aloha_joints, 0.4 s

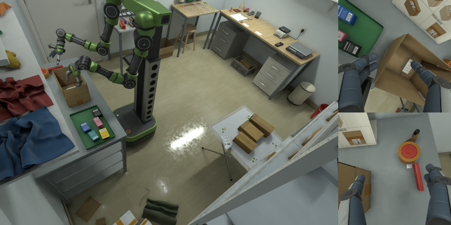R joints 36 11 99 53 -103 57, 571 -410 191, 57 0 -82, 0 -100 0, 126, tips 0 -75 145, 12 74 146, -12 74 147. L joints -24 8 118 19 -78 142, 535 -9 259, 29 -3 -96, 46 -87 17, 71, tips 0 44 145, 12 -44 146, -12 -44 146. Torso joints 715. Base. Camera 698 1181 1333, -47 -43 -77, -80 58 16
[-0.421, 0.138, 2.060, 0.339, -1.353, 2.478, 0.56, 0.000, 0.044, 0.145, 0.012, -0.044, 0.146, -0.012, -0.044, 0.146, 0.623, 0.191, 1.721, 0.927, -1.798, 0.995, 1.00, 0.000, -0.075, 0.145, 0.012, 0.074, 0.146, -0.012, 0.074, 0.147, 0.715, 0.000, 0.000, 0.000]

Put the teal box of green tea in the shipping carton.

[-0.215, 0.054, 2.094, 0.258, -1.330, 2.584, 0.56, 0.000, 0.045, 0.145, 0.012, -0.043, 0.146, -0.012, -0.043, 0.146, 0.622, 0.191, 1.720, 0.926, -1.798, 0.995, 1.00, 0.000, -0.076, 0.145, 0.012, 0.073, 0.147, -0.012, 0.073, 0.147, 0.715, 0.000, 0.000, 0.000]
